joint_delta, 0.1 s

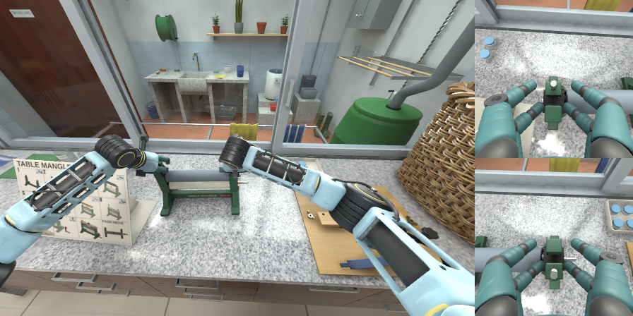R joints 69 13 -70 90 34 -88 156, 596 3 202, 61 1 -79, 1 -100 -1, 49, tips 19 -33 131, 19 33 131, -19 22 129, -19 -23 129. L joints 47 57 -41 106 49 -76 127, 595 302 202, 59 0 -81, 1 -100 0, 50, tips 19 33 131, 19 -33 131, -19 -23 129, -19 22 129. Torso joints 842. Base. Camera 145 1 631, 76 -1 -65, -2 -100 0

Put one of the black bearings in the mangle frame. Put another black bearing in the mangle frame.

R499511504545503469516501t500500500i500501500m500490497r500510497 L489528513545513487519501t500500500i500500500m500510497r500491497 B500500500
